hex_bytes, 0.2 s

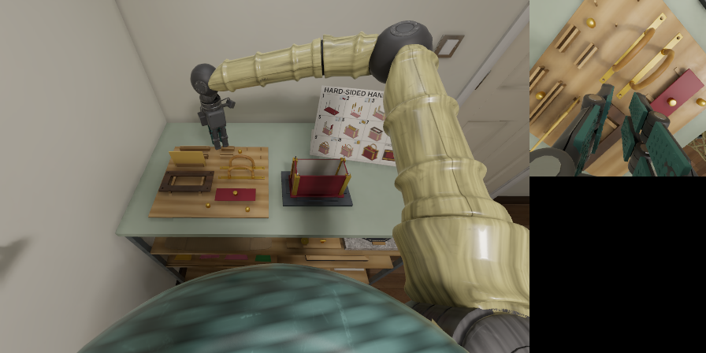R -167 540 607, 1 100 -1, 45 -1 -89, 22. Base. Head -10 51. Camera 727, 0 78 63, 100 0 0

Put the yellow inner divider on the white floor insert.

5C065A7FE7FF7F79AACDB800800800800800
